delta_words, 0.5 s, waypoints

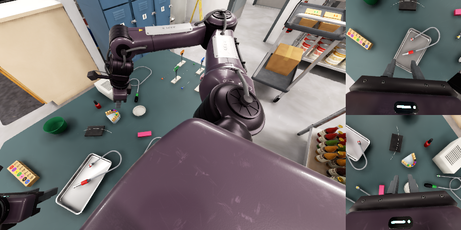R -252 445 371, -38 92 -1, -29 -11 95, 25. L -389 445 20, -11 93 34, 99 10 5, 42. Base. Camera 611, 0 83 56, 100 0 0

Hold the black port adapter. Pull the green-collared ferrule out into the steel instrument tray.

R away 1 L away 1 open 1 B537358456
